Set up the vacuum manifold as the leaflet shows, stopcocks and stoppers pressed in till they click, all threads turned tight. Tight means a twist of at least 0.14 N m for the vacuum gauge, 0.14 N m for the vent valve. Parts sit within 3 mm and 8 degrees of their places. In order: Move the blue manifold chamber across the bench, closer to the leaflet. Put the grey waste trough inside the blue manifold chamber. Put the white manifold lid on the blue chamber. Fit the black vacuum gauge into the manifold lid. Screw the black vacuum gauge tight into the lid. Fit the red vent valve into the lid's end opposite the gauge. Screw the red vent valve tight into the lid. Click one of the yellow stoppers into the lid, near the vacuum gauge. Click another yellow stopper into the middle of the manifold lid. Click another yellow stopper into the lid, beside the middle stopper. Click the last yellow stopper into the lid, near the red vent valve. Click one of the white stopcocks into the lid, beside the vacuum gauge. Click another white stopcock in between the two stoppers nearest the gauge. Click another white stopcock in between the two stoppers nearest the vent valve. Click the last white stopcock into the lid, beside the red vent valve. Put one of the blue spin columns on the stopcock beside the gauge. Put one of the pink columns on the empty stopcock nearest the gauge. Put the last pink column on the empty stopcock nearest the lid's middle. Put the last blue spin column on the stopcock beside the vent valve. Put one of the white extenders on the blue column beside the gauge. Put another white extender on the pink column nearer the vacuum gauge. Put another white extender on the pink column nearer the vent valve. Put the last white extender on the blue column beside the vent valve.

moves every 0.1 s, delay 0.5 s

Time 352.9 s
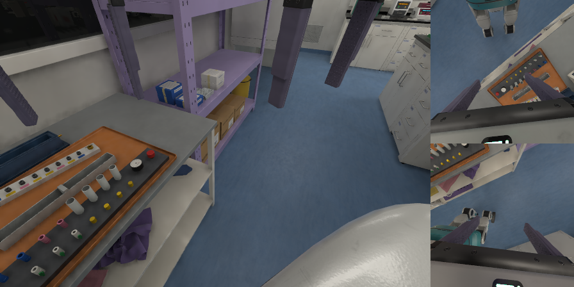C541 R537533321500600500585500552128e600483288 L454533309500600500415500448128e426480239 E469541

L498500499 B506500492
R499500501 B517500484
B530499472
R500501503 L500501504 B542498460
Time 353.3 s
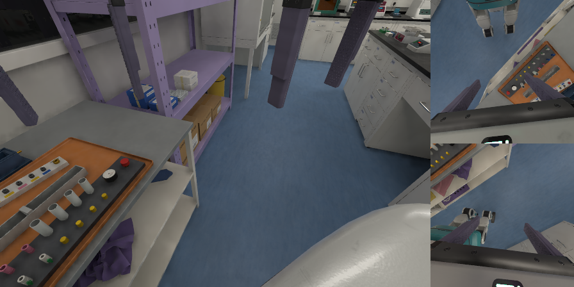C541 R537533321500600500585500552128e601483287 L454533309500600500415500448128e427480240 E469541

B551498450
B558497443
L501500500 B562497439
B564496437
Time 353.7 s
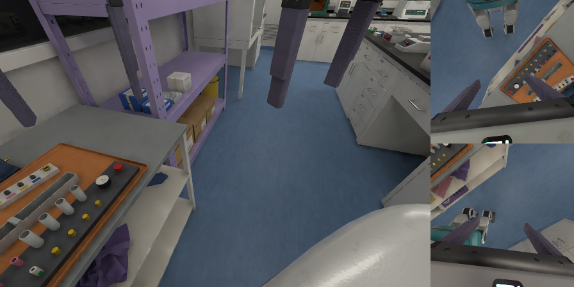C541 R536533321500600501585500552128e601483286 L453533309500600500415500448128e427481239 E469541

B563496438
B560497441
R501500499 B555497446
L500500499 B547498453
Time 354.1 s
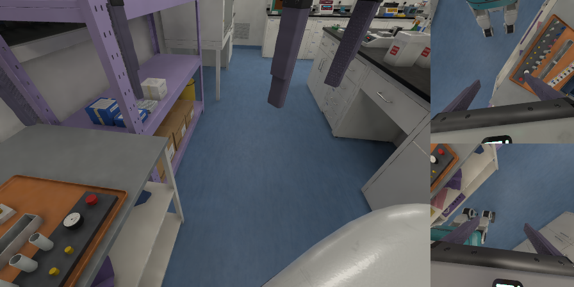C541 R537533321500600500585500552128e601483286 L453533309500600500415500448128e428481236 E469541

B537498463
B526499474
R500499498 L500499498 B514500486
R499499499
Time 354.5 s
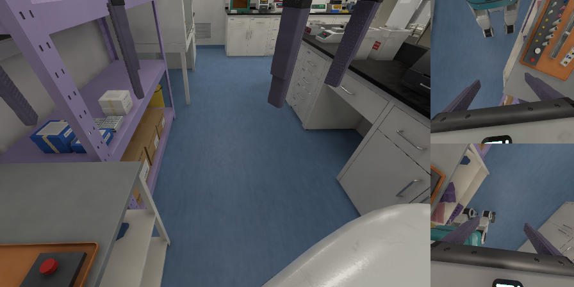C541 R537533321500600500585500552128e602483285 L454533309500600500415500448128e428480236 E469541

hold
hold
L500500500
hold
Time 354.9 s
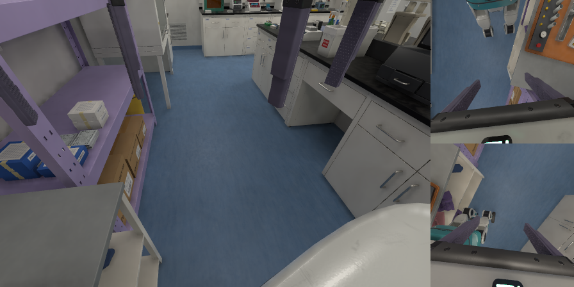C541 R537534321500600500585500552128e601483285 L454534309500600499415500448128e427480239 E469541

hold
hold
E502500
E515500
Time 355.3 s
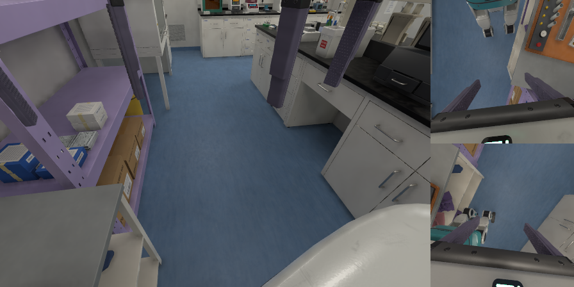C541 R536533321500600500585500552128e601483286 L453533309500600500415500448128e427481241 E469541

E541500
E573501
E605501
E630501
E645501
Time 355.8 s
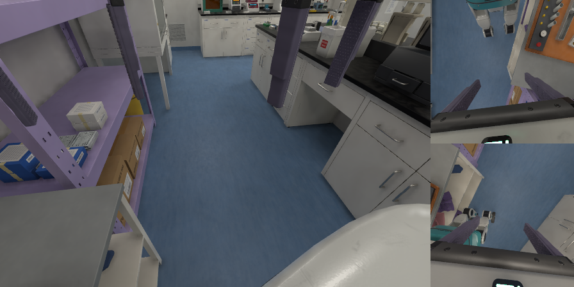C541 R537533321500600500585500552128e601483286 L454533309500600500415500448128e427480241 E469541

E649501
E642501
E624501
E596501
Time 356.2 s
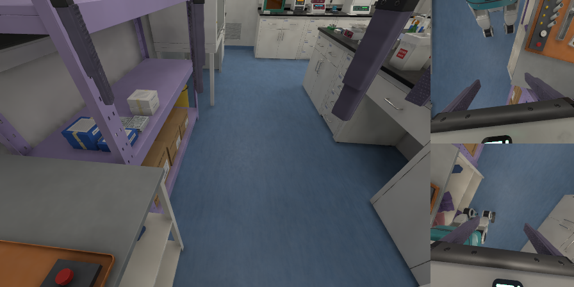C541 R564533305500600500598500522128e614483250 L482533320500600500402500478128e434480263 E488542

E561501
hold
hold
hold
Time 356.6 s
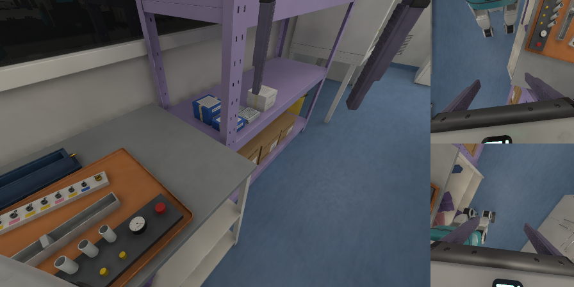C541 R596533252500600500592500460128e605482179 L539533313500600500408500540128e467480296 E524542

hold
hold
hold
L493505505500496500468
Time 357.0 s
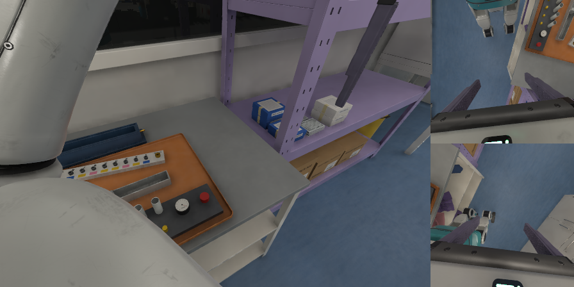C541 R599533226500600500578500437128e587482153 L560533300500600500422500563128e486480302 E540542

L485511511500492500500
L477516518500488500500
L471520522500484500500
L468523524500482500500e465498517
L467524525500482500500e465499515
L466523525500482500500e466501514
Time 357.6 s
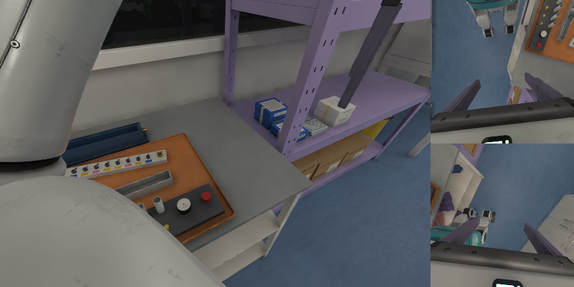C541 R599533225500600500577500436128e587482153 L559534300500600500421500562128e485480303 E540542

L466523525500482501500e467503513
L466523525500482501500
L465522525500482500500e467512517
L465521524500482500500e465519521
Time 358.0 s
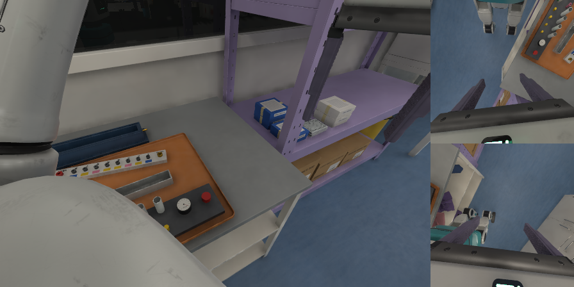C541 R599533225500600500577500436128e587482152 L548543309500600500410500543096e472479311 E540542

L464520523500482501500e466523520
L464519523500481501500e466525518
L464518523500481500500e465524513
L463517522500482500500e464526511
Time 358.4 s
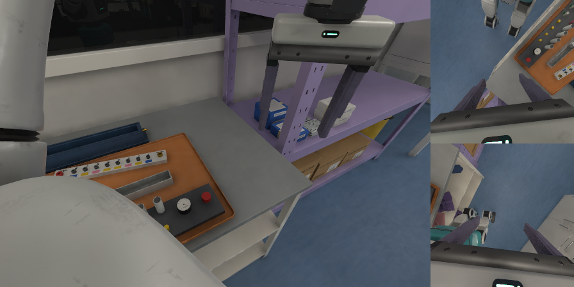C541 R599533225500600500577500436128e587482152 L533553320500600500401500516096e458481317 E540542

L462515522500482501500e465529509
L462514522500482501500e465530506
L461514521500482501500e465526501
L460513521500482500500e465528498
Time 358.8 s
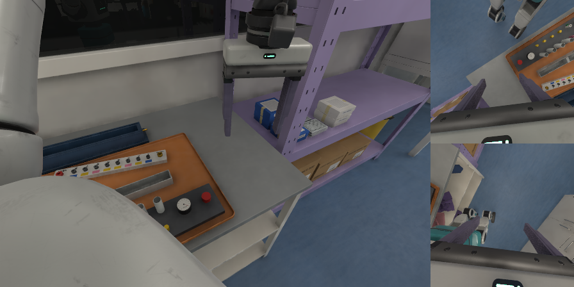C541 R599533225500600500577500436128e587482152 L517562330500600500401500488096e442490325 E540542

L458512521500482500500e466531496
L456512521500481501500e467529492
L455511521501481501500e469526489
L455509521501482501500
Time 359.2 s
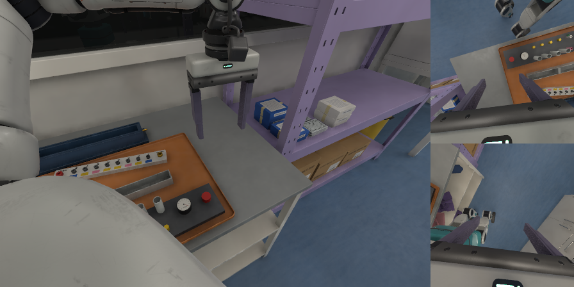C541 R599533225500600500577500436128e587482152 L500569339501600500408500461096e426503329 E540542

L454507521500482501500
L453506521500482501500
L453505520500482501500
L452504519500482501500
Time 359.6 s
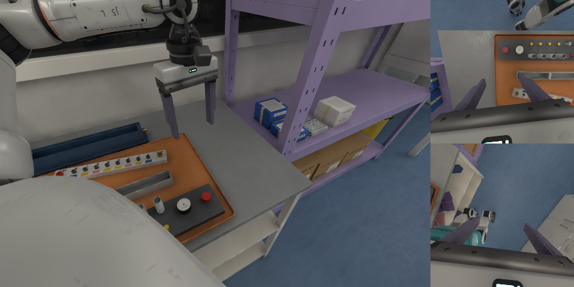C541 R599533225500600500577500436128e587482152 L482574348501600499422500437096e410515326 E540542

L450502519501482501500
L449501519501481501500
L449500518500481501500
L450499517500482501500
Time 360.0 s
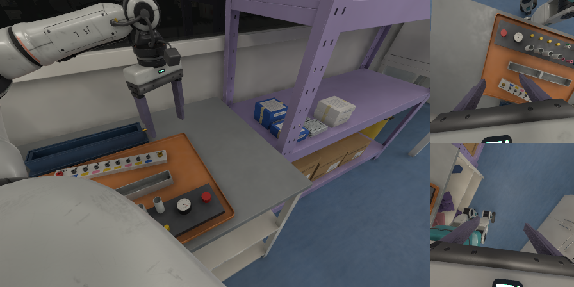C541 R599533225500600500577500436128e587482152 L462578357501600500442500418096e398528320 E540542

L450499517500482501500
L449499518501482501500
L449498519501482501500
L449498518500482501500
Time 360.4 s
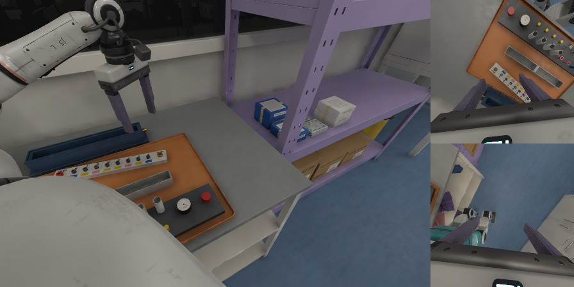C541 R599533225500600500577500436128e587482152 L440580365501600500468500405096e391539314 E540542

L449498518500482502500
L449498519501482502500
L449498519501482501500
L452498518501483501500
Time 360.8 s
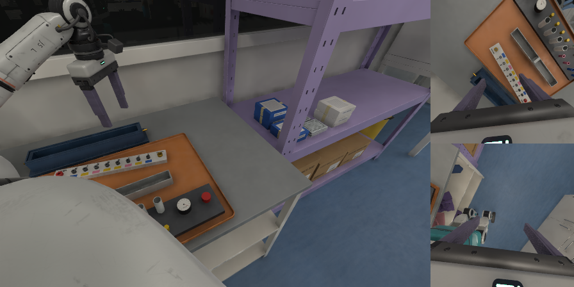C541 R599533225500600500577500436128e587482152 L418580372501600500495500400096e389543310 E540542

L457498516501485502500
L468498513501489502500
L479497509502493501500
L490497506502496501500
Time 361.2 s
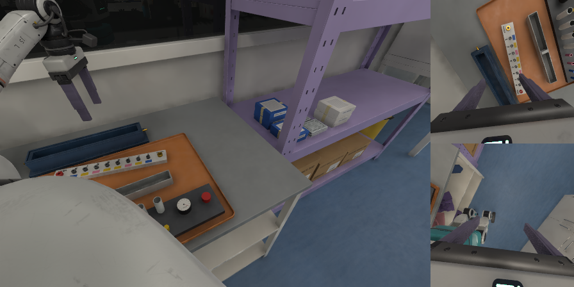C541 R599533225500600500577500436128e587482152 L396580379501600499523499403096e389542311 E540542

hold
hold
L500500501
L500502501
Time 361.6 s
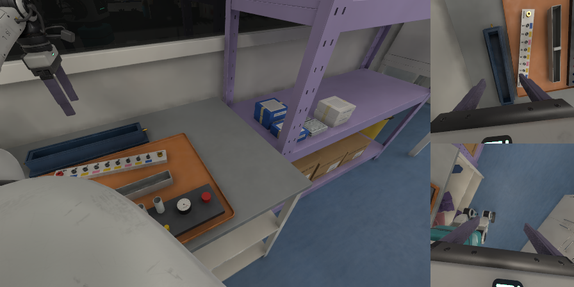C541 R599533225500600500577500436128e587482152 L377579384501600499544498410096e393535316 E540542

L500511500
L500523499
L500534498
L501541498500500500500
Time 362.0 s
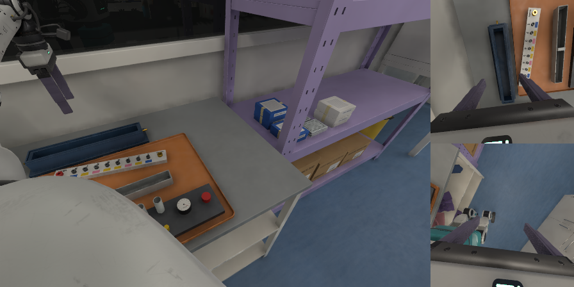C541 R599533225500600500577500436128e587482152 L375579386500600500548500412096e394534317 E540542

L501544498
L500544498
L500544497e496511494
L501543498
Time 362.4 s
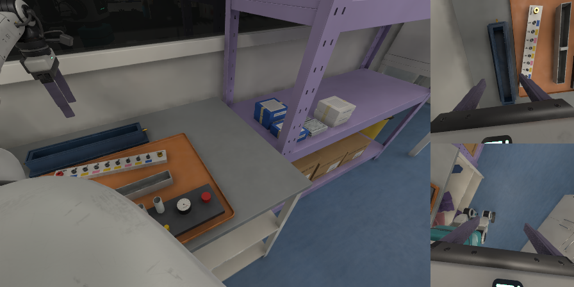C541 R599533225500600500577500436128e587482152 L375584386500600500547500412096e392536315 E540542

L501543499
L500541499e502495505
L500532500e504493507
L499522500e504495507
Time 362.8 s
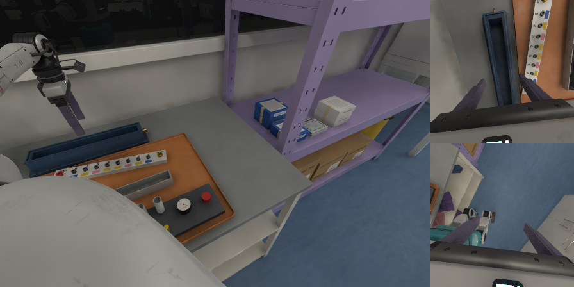C541 R599533225500600500577500436128e587482152 L375603385499600500547500412096e389540311 E540542

L500511501
L500503501
hold
L500500500500501500460
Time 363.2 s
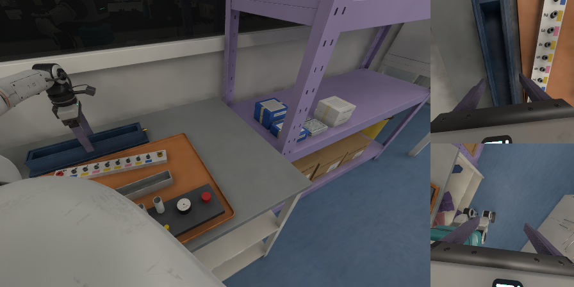C541 R599533225500600500577500436128e587482152 L375622384500600500547500412096e389542311 E540542

L500500500500501500460
L500500500500500500460
hold
L500500500500500500460
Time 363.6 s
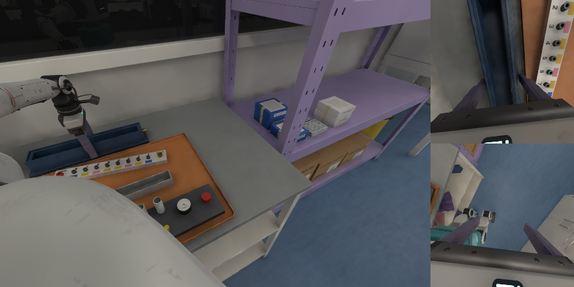C541 R599534225500600500577500436128e587482152 L375628384500600500547500412096e391540313 E540542

L500500499500500500490
L500500499500500500490
L500500499500500500490
hold
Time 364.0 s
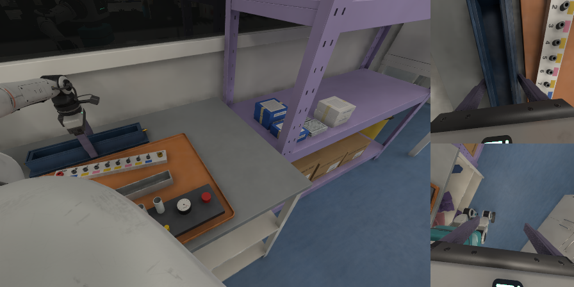C541 R599534225500600500577500436128e587482152 L375628384500600500547500412079e391540313 E540542

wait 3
L501495499
L501490499
L501482500
L501472500
L503462502
L505459501
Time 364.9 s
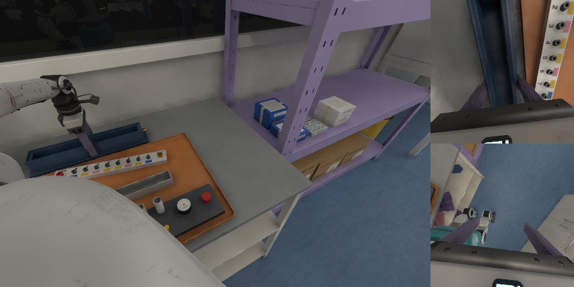C542 R599534225500600500577500436128e587482152 L375628384500600500547500412074e391540313 E540542

Re500501500 L509453493e490500487
L514457483e485503479
L517469474e483508472
L520482469e484512470
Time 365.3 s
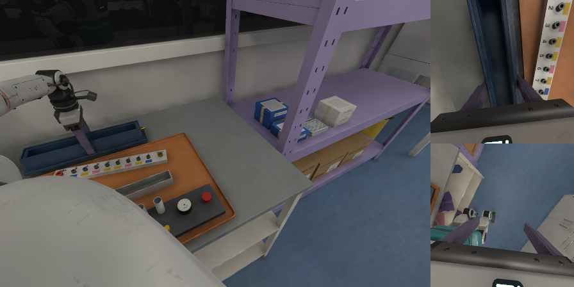C542 R599533225500600500577500436128e588482152 L375623382499600499547499412074e390541310 E540542

L522488467
L522490467
L522490467
L522490467
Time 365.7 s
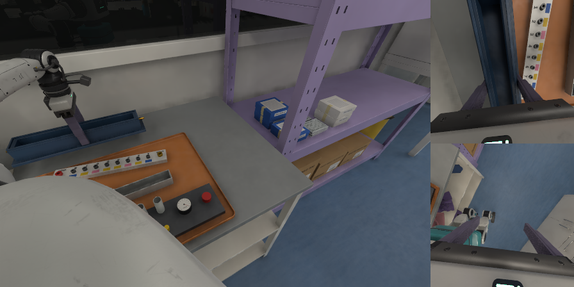C542 R599533225500600500577500436128e587482152 L378608378499600499547500412074e385541305 E540542

L522490468e494510475
L522490468
L520491471
L517491474
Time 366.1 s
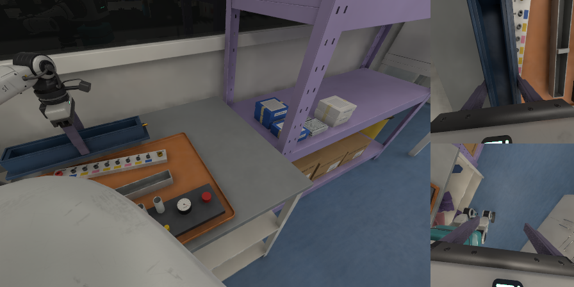C542 R599533225500600500577500436128e587482152 L387608364499600500547501412074e379546291 E540542

L515490479
L513490483e497493489
L509491487e497491491
L506491491
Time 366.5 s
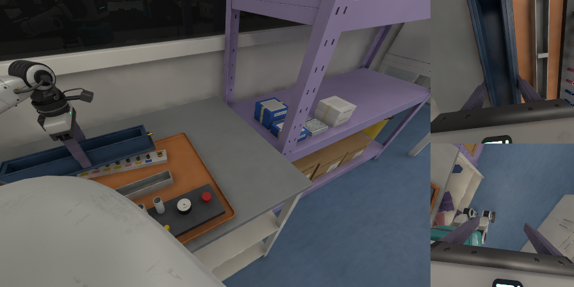C542 R599533225500600500577500436128e587482152 L396608350499600500547500412074e376550280 E540542

L504490495
hold
hold
hold
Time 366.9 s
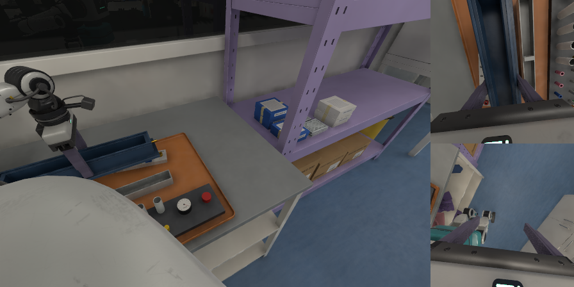C542 R599533225500600500577500436128e587482152 L401608342500600500547500412074e375549273 E540542

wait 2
L501489499
hold
L501489499
hold
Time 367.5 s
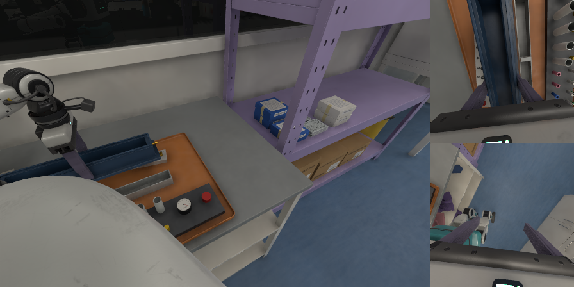C542 R599533225500600500577500436128e587482152 L402608340500600500547500412074e374548271 E540542

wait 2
B500500505
B500500515
B500500527
L499491498 B500500537
R501500499 B500500547
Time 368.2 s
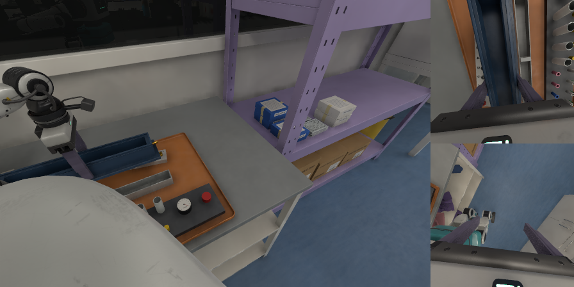C542 R599533225500600500577500436128e587482152 L402607340500600500547500412074e374548271 E540542

B500500556
R501501499 B500500564
L500490498 B500500569
L500490498500499500500 B500500574
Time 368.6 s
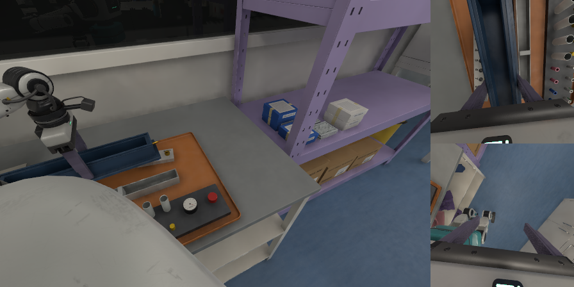C542 R599533225500600500577500436128e586482150 L402607340500600500547500412074e375548273 E540542

B500500577
B500500578
B500500577
B500500575
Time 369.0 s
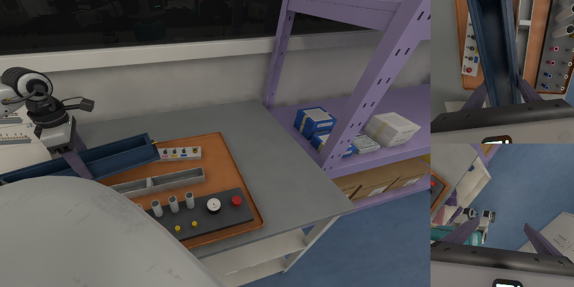C542 R599533225500600500577500436128e585482150 L402607340500600500547500412074e376548274 E540542

B500500571
B500500565
B500500558
B500500550
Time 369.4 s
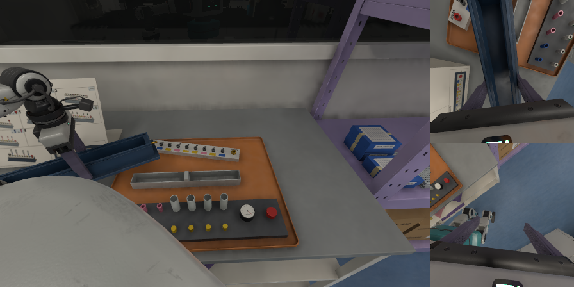C542 R599533225500600500577500436128e585482149 L402607340500600500548499412074e376548273 E540542

L502490500 B500500540
B500500529
B500500518
R502501497 L502491500 B500500508
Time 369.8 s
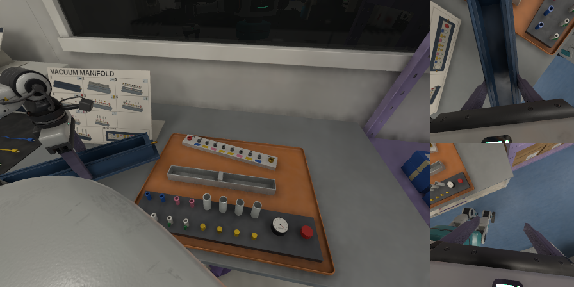C542 R599533225500600500577500436128e586482150 L402607340500600500548499412074e376548273 E540542

hold
L502490500
hold
R501500498
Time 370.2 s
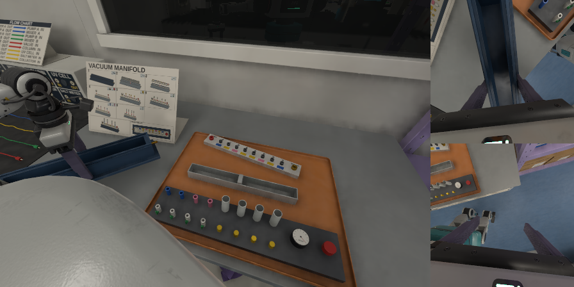C542 R599533225500600500577500436128e587482152 L402607340500600500548499412074e375548271 E540542

hold
hold
hold
L501486499
